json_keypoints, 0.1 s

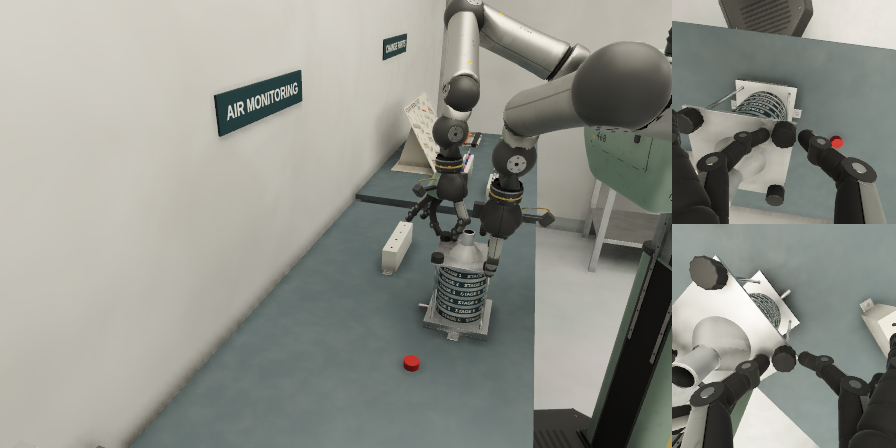R 440 -74 191, -4 8 -100, 54 -84 -9, 30, tips 0 -25 145, 23 102 129, 0 23 147, -23 98 133. L 382 68 190, 2 -8 -100, 35 93 -7, 30, tips 0 24 145, 23 -102 129, 0 -23 146, -23 -102 129. Base. Camera 721 896 681, -2 -90 -43, -100 3 -1
{"right": {"points": [444.2, -84.2, 310.9, 426.4, -53.6, 193.5, 453.4, -95.3, 189.2], "thumb": [0.0, -24.6, 144.6], "index": [23.0, 102.1, 129.3], "middle": [0.0, 23.0, 146.6], "ring": [-23.0, 98.5, 132.8]}, "left": {"points": [379.7, 77.9, 309.4, 390.6, 91.3, 188.1, 373.3, 44.9, 191.6], "thumb": [0.0, 24.4, 145.2], "index": [23.0, -102.3, 129.1], "middle": [0.0, -23.0, 146.0], "ring": [-23.0, -102.1, 128.9]}, "base": [0.0, 0.0, 0.000]}

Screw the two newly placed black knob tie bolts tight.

{"right": {"points": [444.1, -84.0, 311.1, 427.2, -54.7, 193.6, 452.5, -93.9, 189.5], "thumb": [0.0, -21.6, 144.6], "index": [23.0, 101.7, 129.8], "middle": [0.0, 20.0, 146.6], "ring": [-23.0, 103.0, 128.4]}, "left": {"points": [379.9, 77.4, 308.8, 390.3, 89.4, 187.6, 373.9, 46.0, 190.8], "thumb": [0.0, 20.4, 145.2], "index": [23.0, -101.7, 129.3], "middle": [0.0, -21.0, 147.0], "ring": [-23.0, -102.3, 128.7]}, "base": [0.0, 0.1, 0.000]}
